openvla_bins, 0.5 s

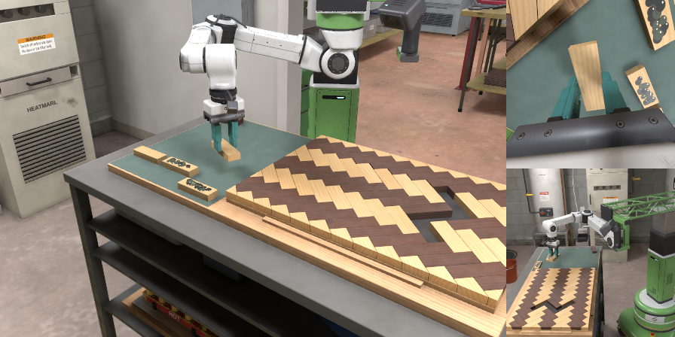R -73 -65 1263, 1 89 45, -88 22 -41, 34. Base. Camera 618, -2 -89 -45

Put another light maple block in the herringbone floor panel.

203 152 76 129 142 136 69 128 128 128
